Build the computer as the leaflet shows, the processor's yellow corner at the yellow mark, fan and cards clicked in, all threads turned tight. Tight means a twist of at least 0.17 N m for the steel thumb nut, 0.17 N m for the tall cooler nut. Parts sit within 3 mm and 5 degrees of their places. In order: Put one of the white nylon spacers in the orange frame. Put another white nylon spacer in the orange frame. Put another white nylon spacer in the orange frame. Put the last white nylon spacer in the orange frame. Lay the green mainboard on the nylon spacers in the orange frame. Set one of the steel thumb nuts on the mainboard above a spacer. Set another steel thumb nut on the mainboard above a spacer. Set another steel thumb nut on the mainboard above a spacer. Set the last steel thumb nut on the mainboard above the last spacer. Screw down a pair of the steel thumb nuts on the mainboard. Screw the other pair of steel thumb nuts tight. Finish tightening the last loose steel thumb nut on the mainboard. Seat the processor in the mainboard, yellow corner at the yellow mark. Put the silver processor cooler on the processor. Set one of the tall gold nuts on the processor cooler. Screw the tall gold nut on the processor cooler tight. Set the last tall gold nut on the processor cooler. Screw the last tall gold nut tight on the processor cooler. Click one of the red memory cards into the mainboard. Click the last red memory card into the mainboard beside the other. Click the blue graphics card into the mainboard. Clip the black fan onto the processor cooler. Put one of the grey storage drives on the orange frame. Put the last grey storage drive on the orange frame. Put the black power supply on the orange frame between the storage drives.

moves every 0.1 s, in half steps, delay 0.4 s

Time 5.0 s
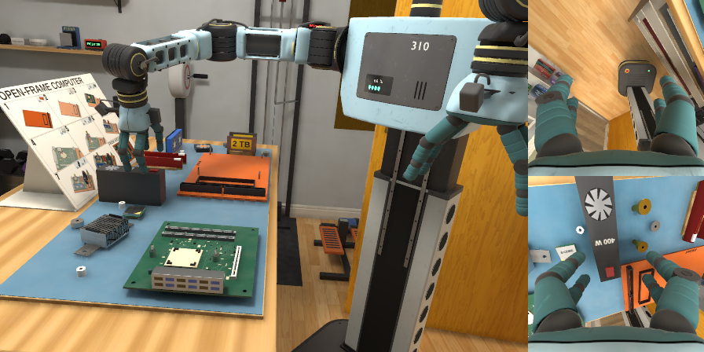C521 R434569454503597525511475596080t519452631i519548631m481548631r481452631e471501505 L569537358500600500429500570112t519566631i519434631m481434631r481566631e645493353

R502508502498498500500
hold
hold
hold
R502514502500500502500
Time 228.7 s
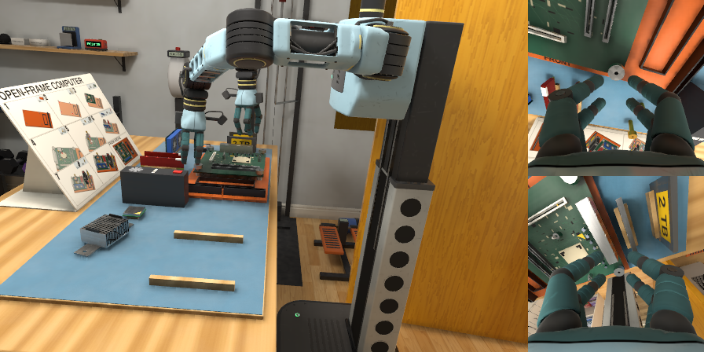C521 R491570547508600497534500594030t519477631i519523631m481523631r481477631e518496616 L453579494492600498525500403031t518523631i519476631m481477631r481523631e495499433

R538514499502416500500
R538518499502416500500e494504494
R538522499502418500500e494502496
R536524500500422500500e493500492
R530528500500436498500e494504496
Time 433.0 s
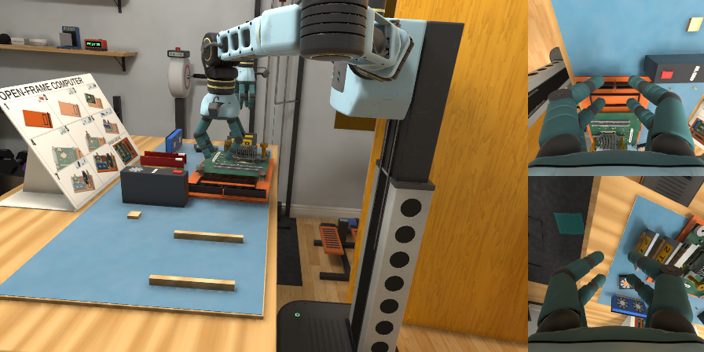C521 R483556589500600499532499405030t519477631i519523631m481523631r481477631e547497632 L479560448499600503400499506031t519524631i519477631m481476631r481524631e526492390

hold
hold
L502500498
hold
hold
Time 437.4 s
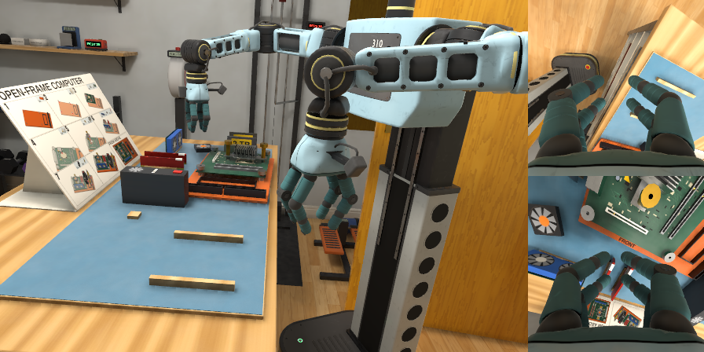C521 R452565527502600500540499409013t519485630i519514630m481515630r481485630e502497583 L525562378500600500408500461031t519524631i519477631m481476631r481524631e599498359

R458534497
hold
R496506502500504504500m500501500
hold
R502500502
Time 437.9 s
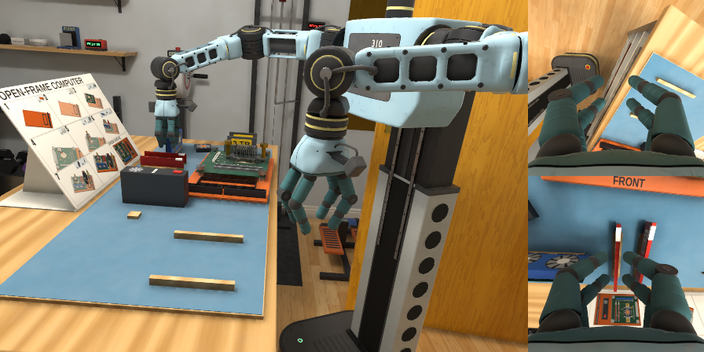C521 R428579525502600500501499400018t519483631i519517631m481517631r481483631e490501566 L525563378500600500408500461031t519524631i519477631m481476631r481524631e599498359

hold
R500510500
R500528498502500500500
R500536498t500505500i500495500m500496500r500504500
R500530500
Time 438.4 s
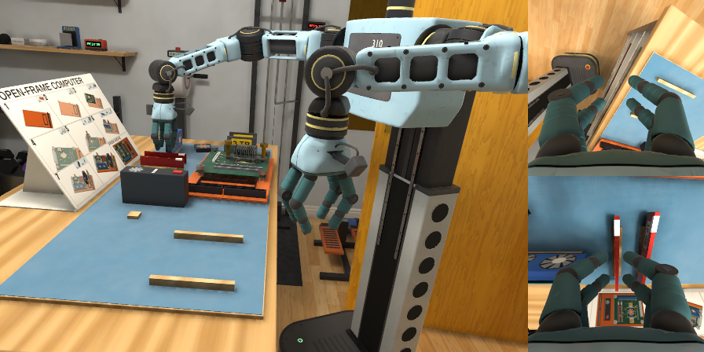C521 R427580525500600500498500400019t519483631i519517631m481517631r481483631e490502564 L525562378500600500408500461031t519524631i519477631m481476631r481524631e599498359

Rt500505500m500496500r500504500
R502506502t500505500i500495500m500496500r500504500
Rt500505500i500495500m500496500r500504500
Rt500505500i500495500m500496500r500504500
Rt500501500i500501500m500496500r500504500
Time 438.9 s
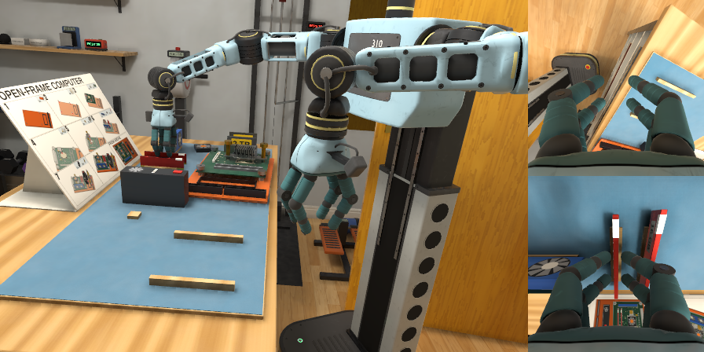C521 R427586525500600501498501400011t519487631i519514631m481515631r481486631e489505562 L525562378500600500408500461031t519524631i519477631m481476631r481524631e599498359

Rt500500499i500501499m500501500r500504500
R502496500t500509496i500487494m500489495r500510495
R506474500500496500500t500522488i500468481m500471482r500528483
R512450497500488500500t500530480i500456465m500458466r500540467
R528438494500466500500t500531477i500455461m500457462r500541463
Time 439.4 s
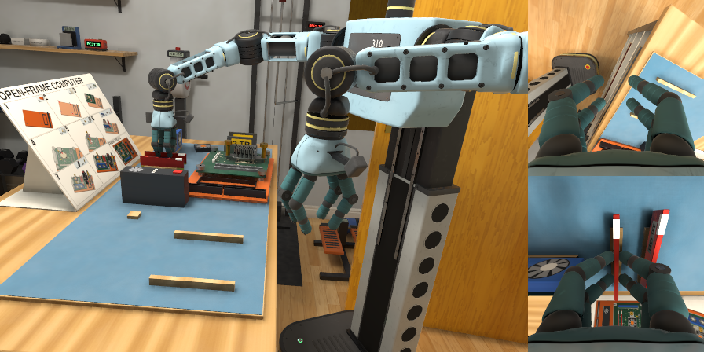C521 R427586525500600501498501400004t519491632i519511632m481511631r481490631e489505562 L525562378500600500408500461031t519524631i519477631m481476631r481524631e599498359

R541442489500442500500t500531478m500458463
R553452486500424500500
R559462484500418500500r500540464
R559472484500416498500t500530479
R559482484500414498500
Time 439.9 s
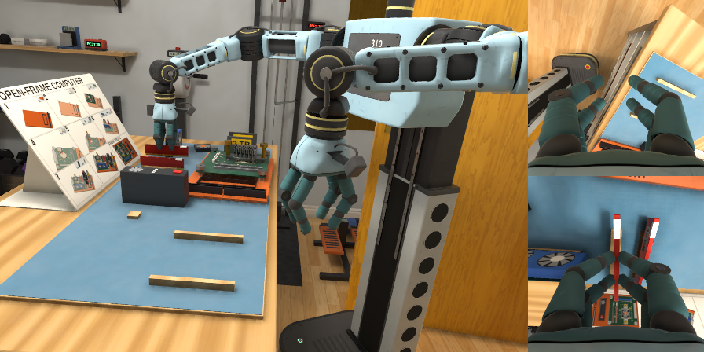C521 R429579524500600501509501400000t519493630i519509630m481509630r481493630e490502564 L525562378500600500408500461031t519524631i519477631m481476631r481524631e599498359

R559490484500414498500
R559496484500414498500
R561498484500416498500e511496517
R559500484500416500500e509494513
R559500484500416500500
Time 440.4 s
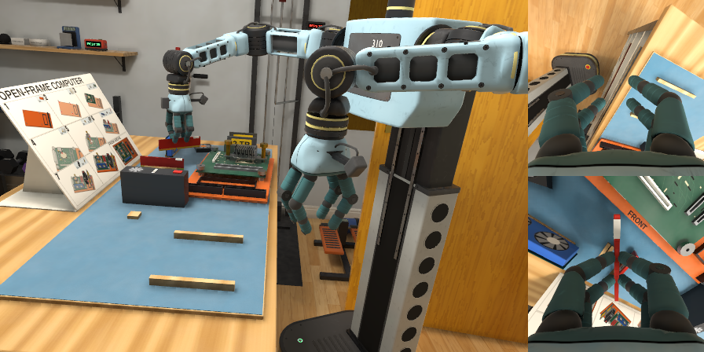C521 R440572521499600500563501422000t519493630i519509630m481509630r481493630e494499572 L525562378500600500408500461031t519524631i519477631m481476631r481524631e599498359

R559500484500416500500
R559498484500416498500
R559498484500416498500
R559498484500416498500
R559500484500416500500
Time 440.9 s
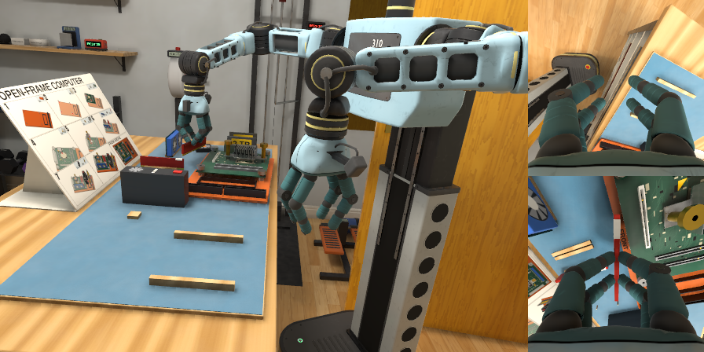C521 R451572518499600500594501467000t519493630i519509630m481509630r481493630e497498577 L525562378500600500408500461031t519524631i519477631m481476631r481524631e599497359

R559500484500416500500
R559500486500416500500e504494504
R559498486500416500500
R559498484500416498500
R561502484500416498500
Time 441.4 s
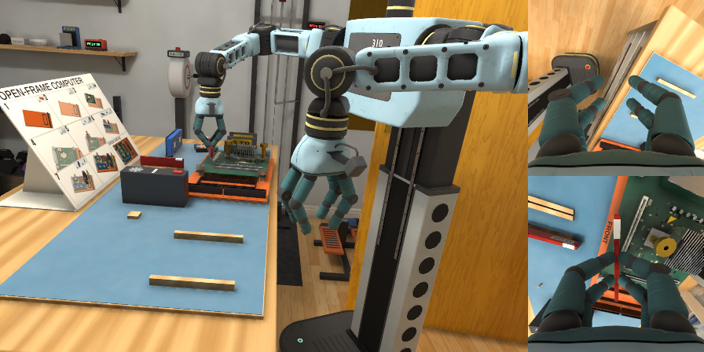C521 R464572514499600500595501533000t519493630i519509630m481509630r481493630e499498580 L525562378500600500408500461031t519524631i519477631m481476631r481524631e599497359

R559506484500416498500
R559510484500416500500
R557512486500418500500
R551512486500430500500
R539510491500444498500
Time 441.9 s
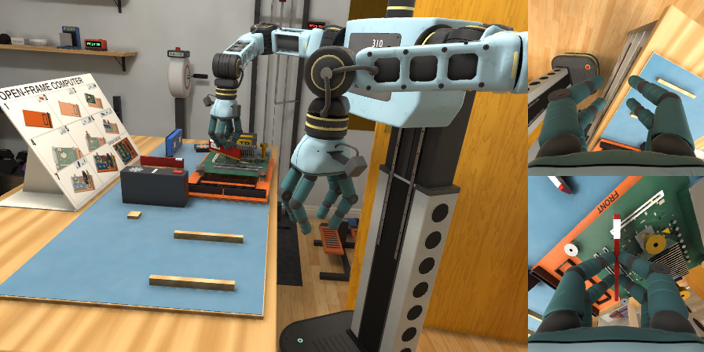C521 R476573510499600500559501581000t519493630i519509630m481509630r481493630e500498581 L525562378500600500408500461031t519524631i519477631m481476631r481524631e599498359

R526506494500464498500
hold
hold
hold
hold
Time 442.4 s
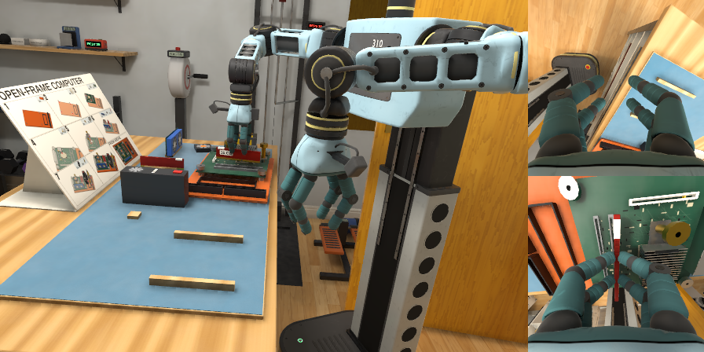C521 R486575507500600500511500599000t519493630i519509630m481509630r481493630e499499580 L525562378500600500408500461031t519524631i519477631m481476631r481524631e599498359

R500502498502500496500
R500504496502498494500
R500508496502498494500
R500510500502500496500e493496490
R500512502
R500510502
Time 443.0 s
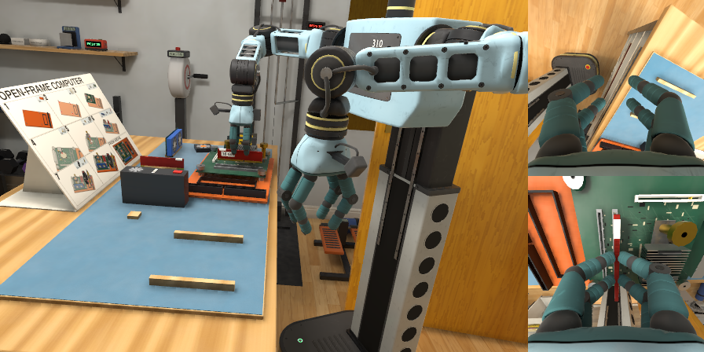C521 R487575507501600500506500600000t519493630i519509630m481509630r481493630e499499580 L525562378500600500408500461031t519524631i519477631m481476631r481524631e599498359

R498506502
R498504502500500502500
R498502500500500504500t500529480m500458462r500540463
R502502500500500506500
R504504500500500506500
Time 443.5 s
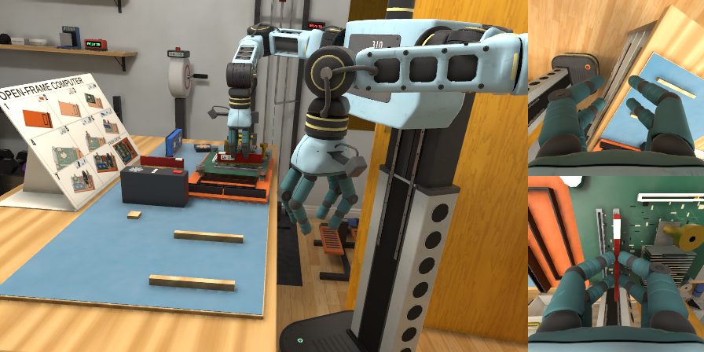C521 R487578506504600501506499600000t519493630i519509630m481509630r481493630e497499578 L525562378500600500408500461031t519524631i519477631m481476631r481524631e599498359

R504504502500500506500
R504504502
hold
hold
hold
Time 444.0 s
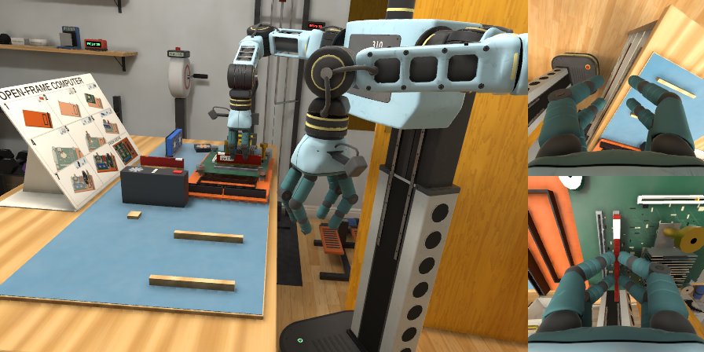C521 R486578507501600502506498600000t519493630i519509630m481509630r481493630e497499578 L525562378500600500408500461031t519524631i519477631m481476631r481524631e599498359

R502510500
R502518500
R502526502
R502530502
R502526502
Rt500530478m500458463r500540464
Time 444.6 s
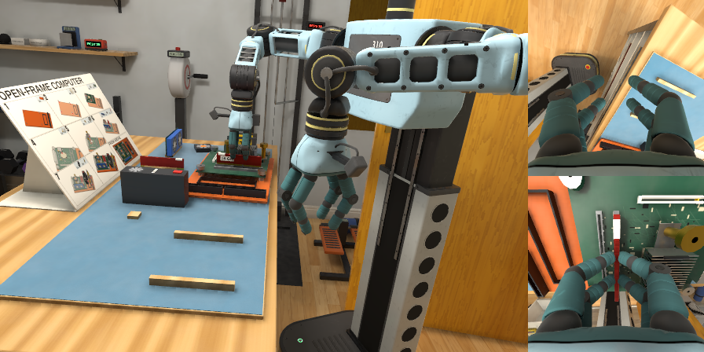C521 R487579506499600502506498600000t519493630i519509630m481509630r481493630e497499578 L525562378500600500408500461031t519524631i519477631m481476631r481524631e599498359

R502512502
R502504502
R502498502
R502494502
R502492502
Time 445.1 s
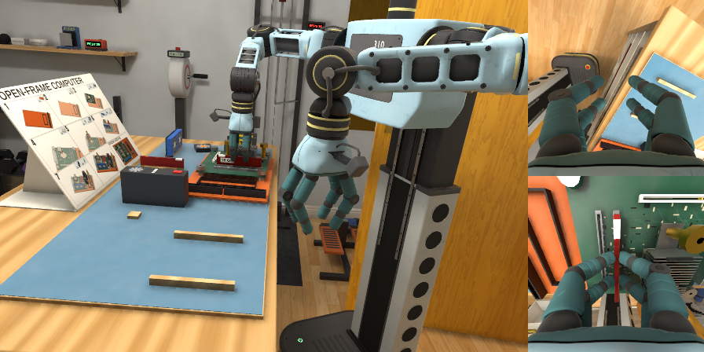C521 R487580506499600502506498600000t519493630i519509630m481509630r481493629e497500577 L526562378499600500408500461031t519524631i519477631m481476631r481524631e599498359

hold
hold
hold
Rt500517491i500474485m500475485r500524485
Rt500501500i500500499m500500499r500500499
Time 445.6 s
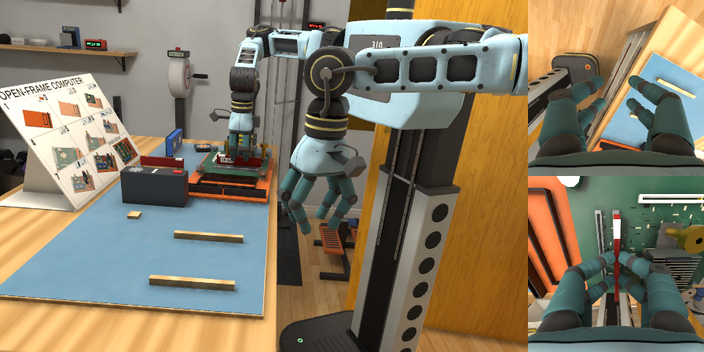C521 R487580507500600502506498600000t519493630i519509630m481509630r481493630e497500577 L525563378500600500408500461031t519524631i519477631m481476631r481524631e599498359

Rt500498500i500502500m500502500r500498500
Ri500502500m500502500r500498500
Rt500499499
hold
R498488502500502500500t500493500i500505500m500505500r500495500
R494468502500508500500t500492501m500506500r500494501
R482458503500524500500t500494501m500504500r500494501
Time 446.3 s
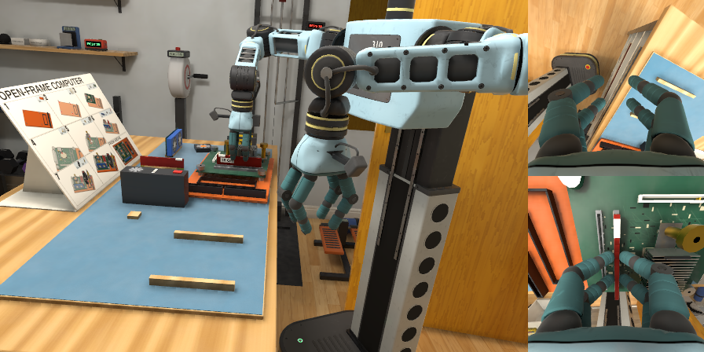C521 R487579507499600502506498600005t519491630i519512631m481512631r481490630e497500578 L525562378500600500408500461031t519524631i519477631m481476631r481524631e599498359

R470468504500548500500
R456482505500570500500m500501500e498492498
R448494506500580500500e493494490
R446498506498584500500r500499500e493496490
R444500508498586502500e493498488
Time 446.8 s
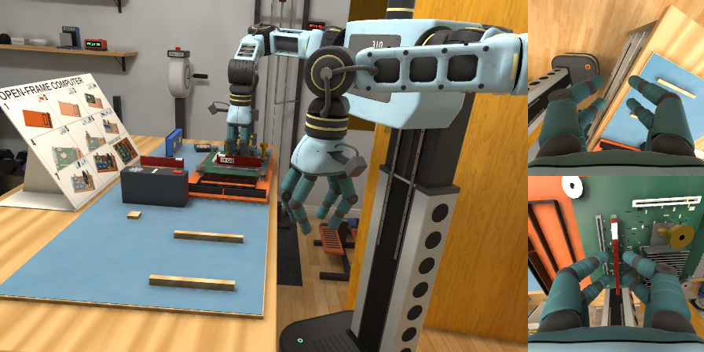C521 R485574507500600502514499599018t519483631i519517631m481517631r481484631e498499578 L525562378500600500408500461031t519524631i519477631m481476631r481524631e599498359

R444500508500586502500
R444498508500586502500
R444498508500584500500
R444498508500584500500
R444500508500584502500
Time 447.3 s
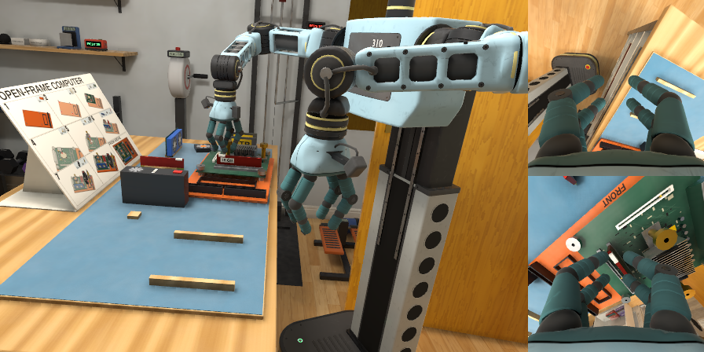C521 R474573508501600501566499575018t519483631i519517631m481518631r481483631e497498578 L525563378500600500408500461031t519524631i519477631m481476631r481524631e599497359

R444500508500586502500
R446498506498586502500
R444498506498586502500e489496481
R444498506500586502500
R444498508500586502500
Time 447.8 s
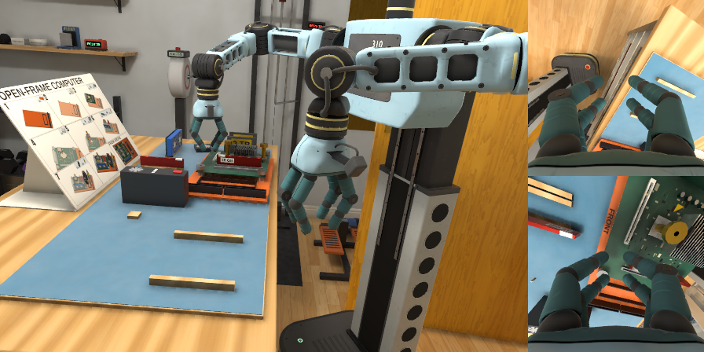C521 R462573509501600501597499524018t519483631i519517631m481518631r481483631e495498575 L525562378500600500408500461031t519524631i519477631m481476631r481524631e599498359

R444498508500584502500
R446498508500584502500
R446500508500584502500
R446500506500586502500
R444504506500586502500
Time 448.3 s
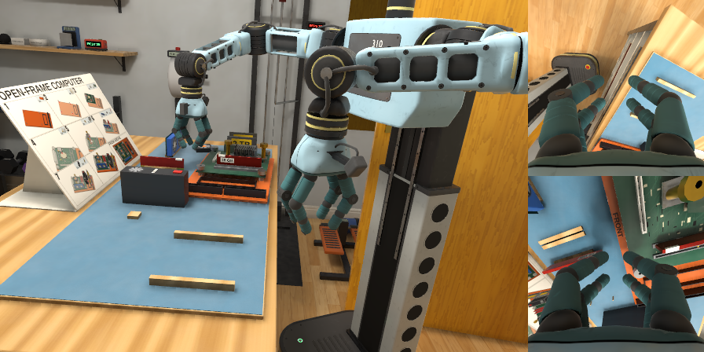C521 R450573510501600500593499462018t519483631i519517631m481518631r481483631e493498571 L525562378500600500408500461031t519524631i519477631m481476631r481524631e599498359

R444508506500586502500
R444514508500584502500
R444520508500584502500
R452526507500574502500
R464530504500558502500e487514461
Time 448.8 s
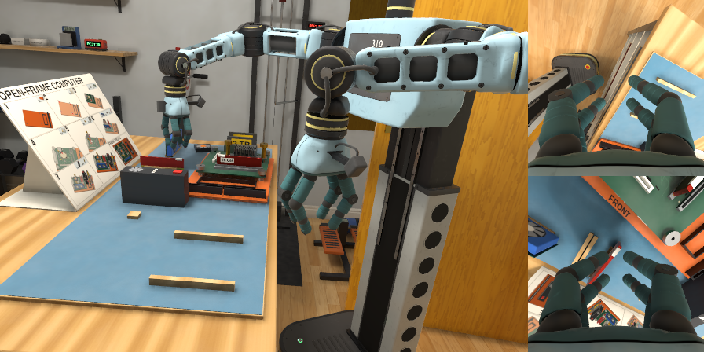C521 R438574511501600500554499416018t519483631i519517631m481518631r481483631e490499566 L525562378500600500408500461031t519524631i519477631m481476631r481524631e599498359

R476526504500538502500
R488516501500520502500
hold
hold
hold
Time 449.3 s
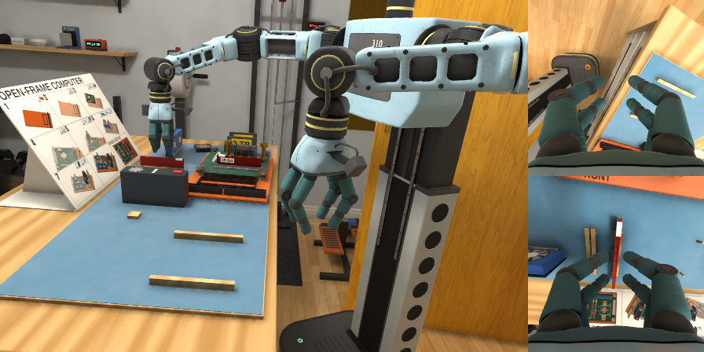C521 R428579512501600500504500400018t519483631i519517631m481518631r481483631e487502557 L525562378500600500408500461031t519524631i519477631m481476631r481524631e599498359

R502520502
R500538500t500504500i500495500m500496500r500505500
R500540500
R500526502t500505500i500495500m500496500r500505500
Rt500505500i500495500m500496500r500505500
Rt500505500i500495500m500496500r500505500
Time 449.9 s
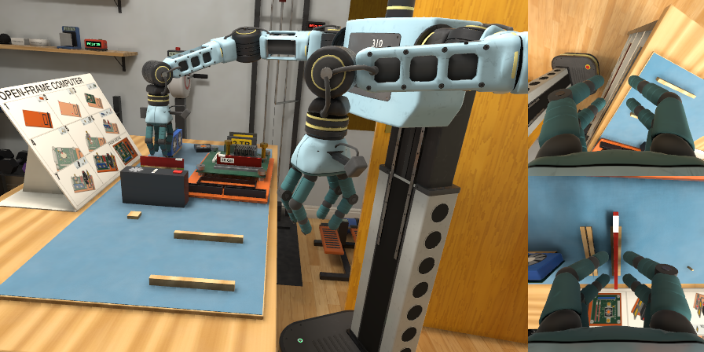C521 R427581512500600500498500400018t519483631i519517631m481518631r481483631e487503555 L525562378500600500408500461031t519524631i519477631m481476631r481524631e599497359

Rt500505500i500495500m500496500r500505500
Rt500499500i500500499m500496500r500505500
Rt500501499i500497499m500499500r500502499
R502500500t500514493i500478489m500481490r500520489
R502482500t500526485i500463475m500465476r500536474
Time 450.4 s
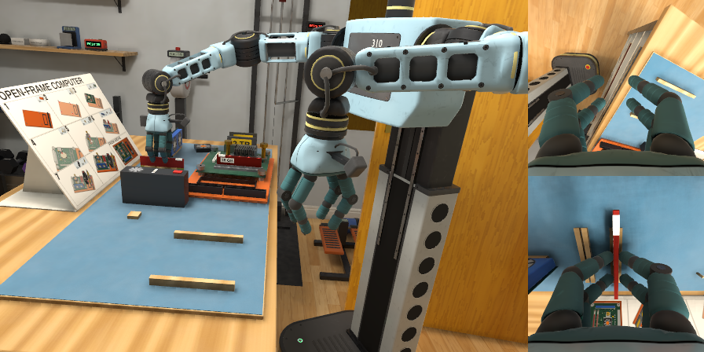C521 R426586512500600500498500400005t519490631i519511631m481512631r481489631e486506554 L525562378500600500408500461031t519524631i519477631m481476631r481524631e599497359

R502452500t500531478i500455460m500457462r500544460
R506418500498492500500m500458463r500542461
R514392499500480500500r500542462
R526396498500462500500
R534422498500442500500
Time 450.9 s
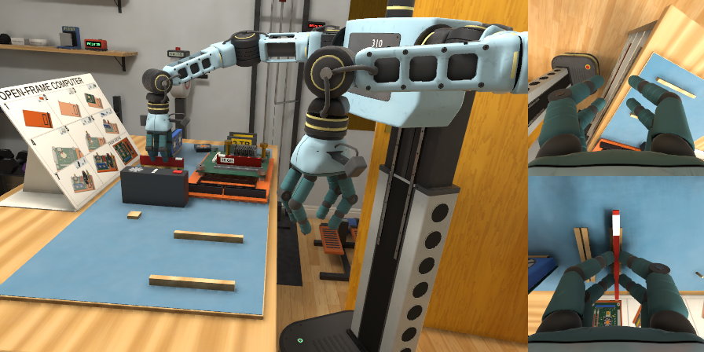C521 R426586512500600500498500400001t519492630i519509631m481509630r481492631e486506554 L525562378500600500408500461031t519524631i519477631m481476631r481524631e599498359

R544456495500426500500
R552480492500418498500
R557492490500414498500
R561496490500414498500e512490525
R563498490500414500500
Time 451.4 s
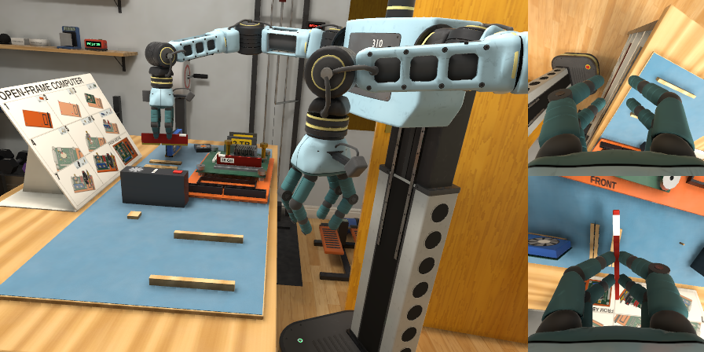C521 R430567512499600499521500402000t519493630i519509631m481509630r481493630e488498560 L525562378500600501408500461031t519524631i519477631m481476631r481524631e599497359

R563498490500414500500
R563500490500414500500
R561500490502414500500
R561500490502414500500
R561498488500414500500
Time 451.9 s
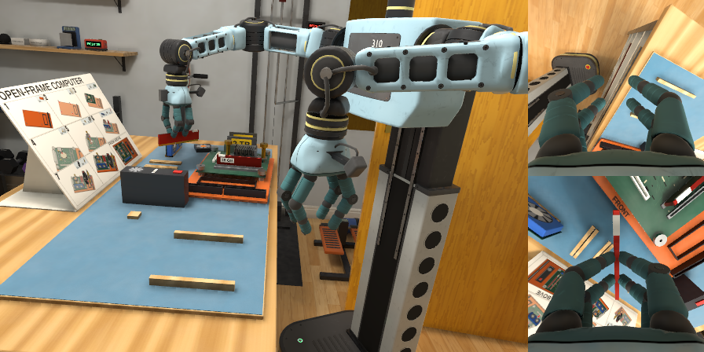C521 R442565509499600499574500433000t519493630i519509631m481509630r481493630e491496567 L525562378500600501408500461031t519524631i519477631m481476631r481524631e599498359

R563498490500414498500
R563498490500416498500
R563500490500416498500
R563500490500414500500e507494510
R563500490500414500500t500529480i500456459r500541463
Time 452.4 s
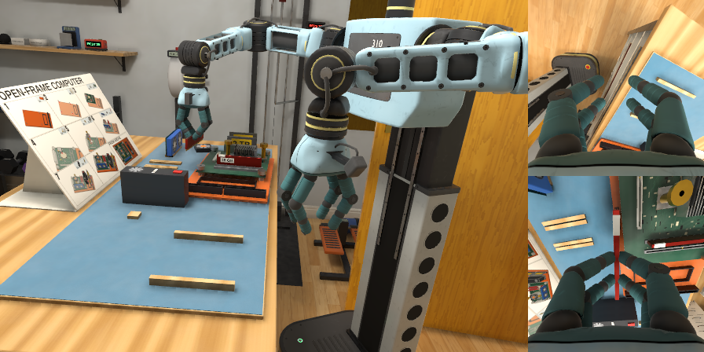C521 R454565507499600500599501489000t519493630i519509631m481509630r481493630e493496572 L525562378500600501408500461031t519524631i519477631m481476631r481524631e599498359

R561498490500414500500
R563498490500414498500
R561498490502414500500
R561500490502414500500
R561500490500414500500
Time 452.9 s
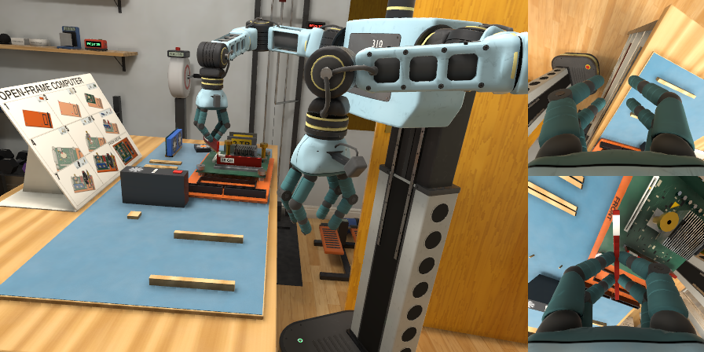C521 R467566504499600499587501548000t519493630i519509631m481509630r481493630e495496575 L525562378500600501408500461031t519524631i519477631m481476631r481524631e599498359

R559508490500418498500
R556520492500422498500e498502498
R544538495500434498500
R526554496500454500500
R512554499500472500500
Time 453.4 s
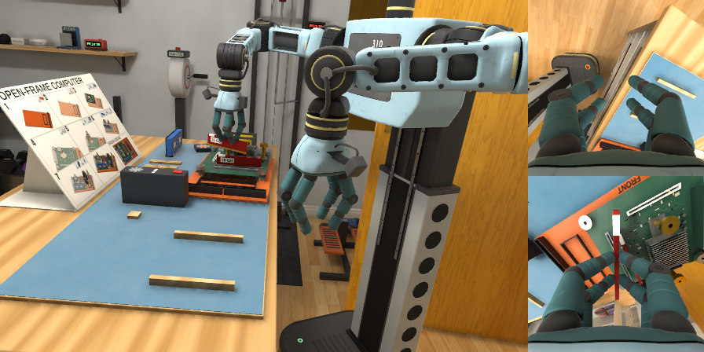C521 R480566502499600500543500590000t519493630i519509631m481509630r481493630e496496576 L525562378500600500408500461031t519524631i519477631m481476631r481524631e599498359

hold
R502516502
hold
hold
hold
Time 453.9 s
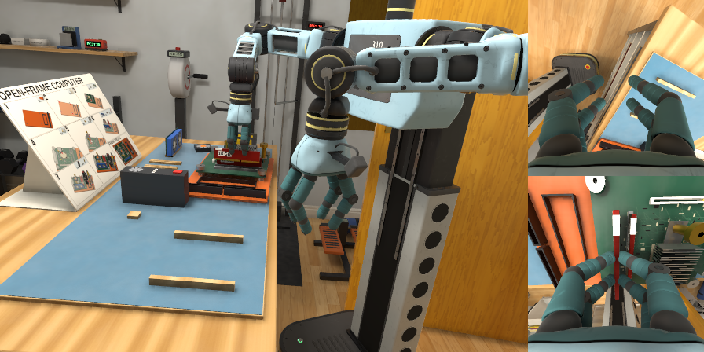C521 R486574501500600500506500600000t519493630i519509631m481509630r481493630e495498574 L525562378500600500408500461031t519524631i519477631m481476631r481524631e599498359

R502500500502502494500
R502502500503504490500
R502506500
R502510500
R502510502500502498500
R500510502
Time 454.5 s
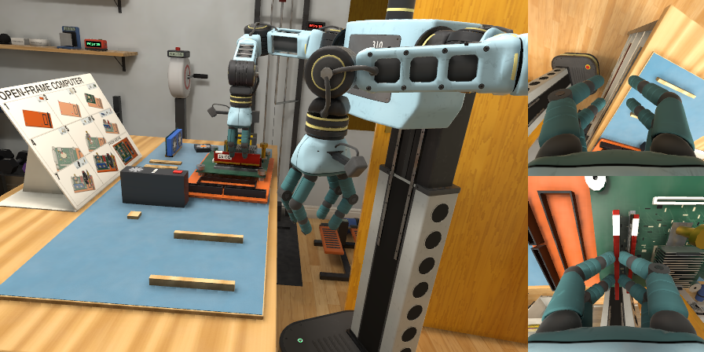C521 R486576501500600500505500600000t519493630i519509631m481509630r481493630e495499574 L525562378500600500408500461031t519524631i519477631m481476631r481524631e599498359

R498506502
R496504502
R498502502500500504500
R502504502500500506500
R504504502500500506500
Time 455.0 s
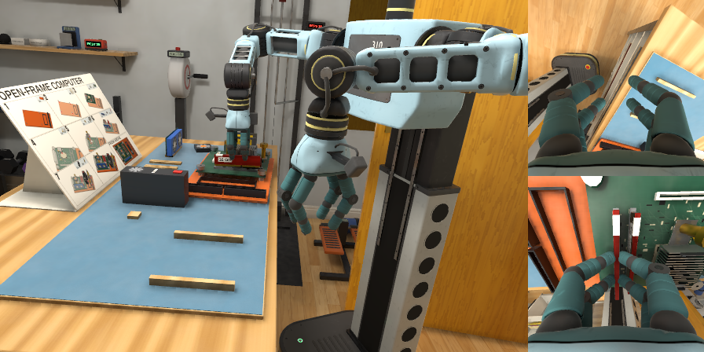C521 R486577501505600501507498600000t519493630i519509631m481509630r481493630e494500572 L525562378500600500408500461031t519524631i519477631m481476631r481524631e599498359

R504504502500500506500
R504504502
hold
hold
Rt500528481i500456458r500541464
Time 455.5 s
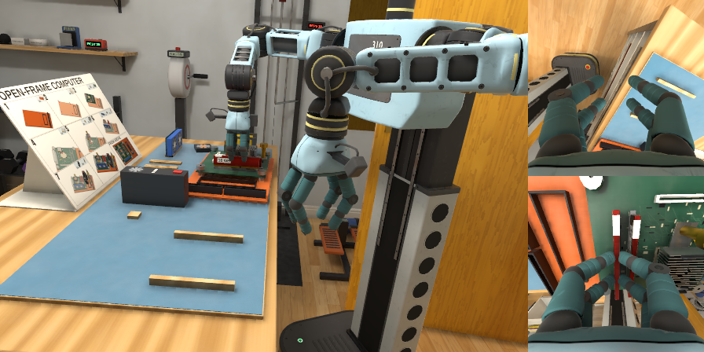C521 R486578501502600502507498600000t519493630i519509631m481509630r481493630e494500572 L525562378500600500408500461031t519524631i519477631m481476631r481524631e599498359

hold
hold
R502510502
R502518502
R502524502
R502532502
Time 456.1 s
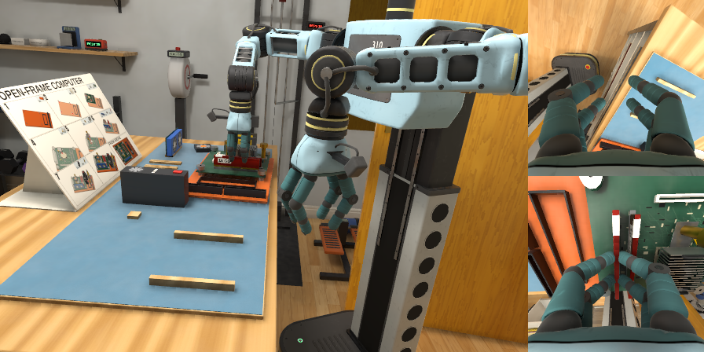C521 R486579501500600502507498600000t519493630i519509631m481509630r481493630e494500572 L525562378500600500408500461031t519524631i519477631m481476631r481524631e599498359

Rt500529479i500457462m500459464r500542462
R498500502500500500500
hold
hold
hold
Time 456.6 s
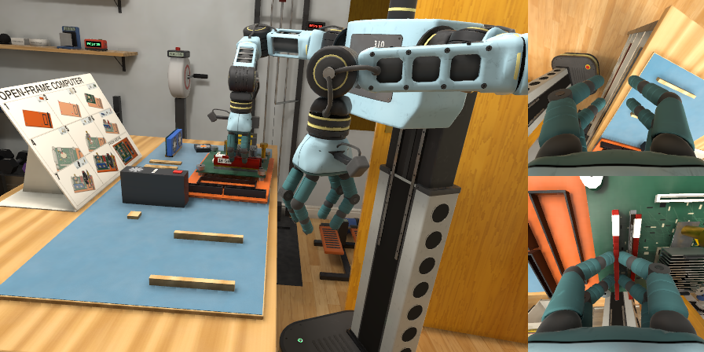C521 R486579501499600502507498600000t519493629i519508630m481509630r481493630e493500572 L526562378499600500408500461031t519524631i519477631m481476631r481524631e599498359

R502502502
hold
hold
hold
R506500502
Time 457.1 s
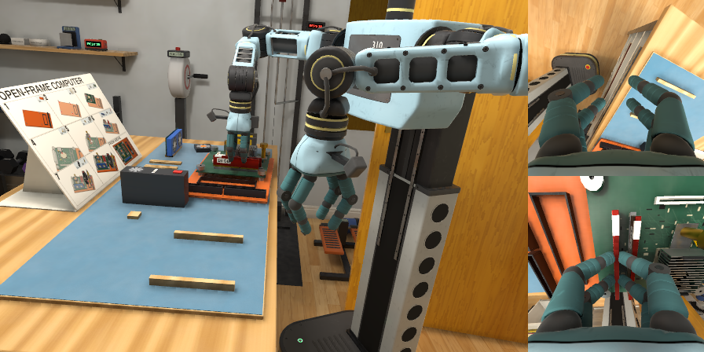C521 R486579501499600502507498600000t519493629i519508630m481509630r481493630e494500572 L525563378500600501408500461031t519524631i519477631m481476631r481524631e599498359

R508500501
R510500501
R510502501
R508502501500500498500
R504502502
R502504500
R502504500500500498500
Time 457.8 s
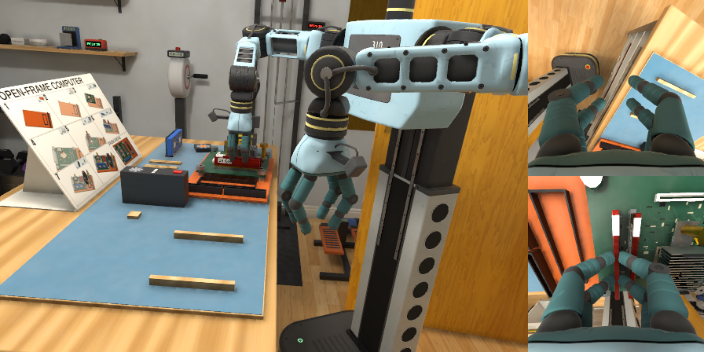C521 R487579501499600502507498600000t519493629i519509630m481509630r481493630e494500572 L525562378500600500408500461031t519524631i519477631m481476631r481524631e599498359

hold
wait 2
R502502502
R504502502
hold
hold
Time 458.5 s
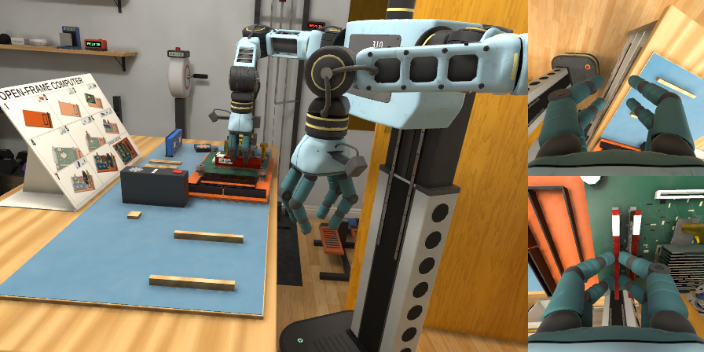C521 R487579501500600502507498600000t519493629i519509630m481509630r481493630e494500572 L525562378500600500408500461031t519524631i519477631m481476631r481524631e599498359

R504504500
hold
hold
R502512502
R502522502
R502528502
R500534502
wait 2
R498500502500500500500
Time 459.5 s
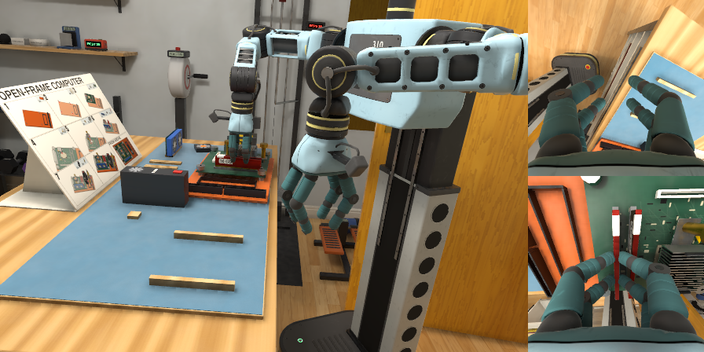C521 R487580501500600502507498600000t519493629i519509630m481509630r481493630e494501572 L526562378499600500408500461031t519524631i519477631m481476631r481524631e599498359

hold
hold
hold
hold
R498500500
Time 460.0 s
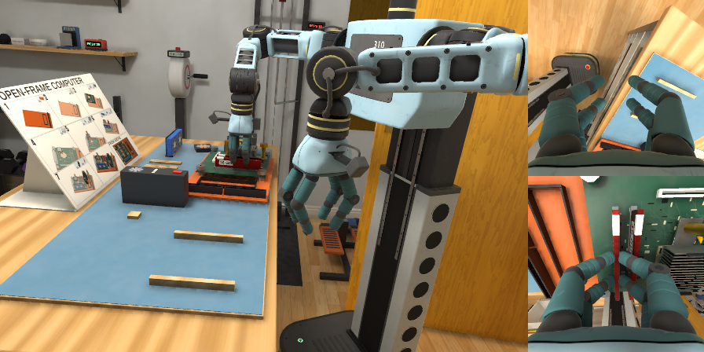C521 R487580501500600503507497600000t519493629i519509630m481509630r481493630e493501572 L526563378500600501408500461031t519524631i519477631m481476631r481524631e599498359

R498496500
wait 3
Rt500516492i500474485m500475486r500525485
Rt500500499i500500499m500500499r500501500
Rt500498500i500502500m500502500r500498500
hold
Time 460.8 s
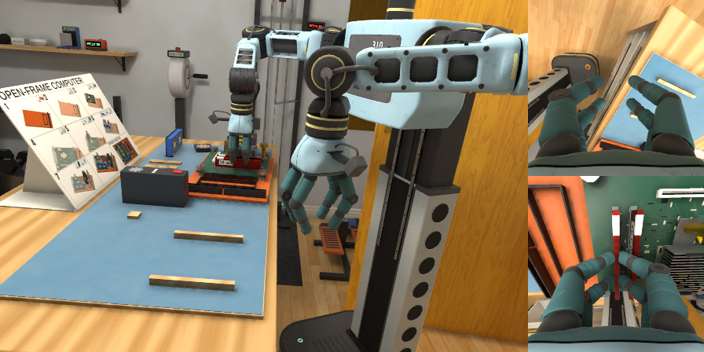C521 R487580501500600502507498600000t519493629i519509631m481509630r481493630e493501572 L525562378500600500408500461031t519524631i519477631m481476631r481524631e599498359

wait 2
R498486504t500487501i500513500m500513500r500485500
R495462508500504500500t500482501i500516500m500516500r500482500
R477448522500516500500t500486501i500517499m500518500r500485500
R451448545498536500500t500495500i500514499m500515500r500494500
R426458565498554500500i500505500m500502500
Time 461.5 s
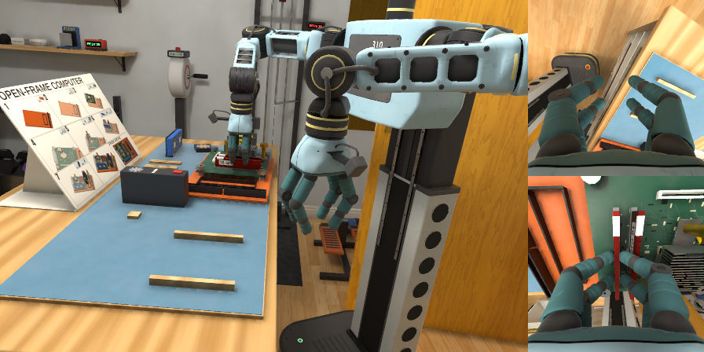C521 R487580500500600502507498600005t519490630i519512631m481512630r481490631e493501572 L525562378500600500408500461031t519524631i519477631m481476631r481524631e599498359

R411468578498566500500t500501500i500498500m500496500r500501500
R405478581500570500500i500495501m500494501
R403488583500570500500
R403494583500572500500e515500517
R402498585500572502500e511496511
